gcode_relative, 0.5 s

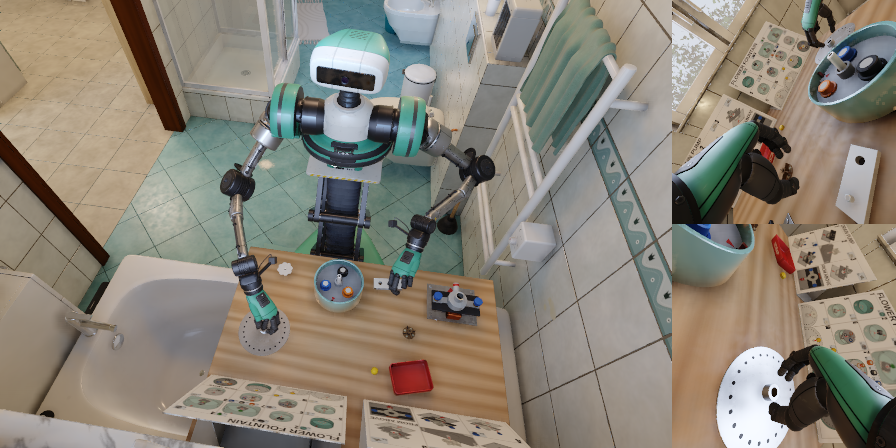R 620 -179 45, 25 -17 -95, 56 83 0, 40, tips 15 19 124, 24 74 125, 7 74 125, -10 40 66, -22 39 59. L 450 241 103, 31 13 -94, -83 52 -21, 36, tips 15 -21 125, 24 -72 126, 6 -72 126, -10 -40 66, -21 -39 60. Base. Camera 1046 75 1220, -59 -6 -81, -14 99 3

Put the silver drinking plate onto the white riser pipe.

T1 G91 G1 X6.2 Y-4.6 Z-22.0 A0.4 B0.4 C0.0 S40.2
T2 G91 G1 X0.0 Y0.0 Z0.0 A0.0 B0.0 C0.0 S36.6
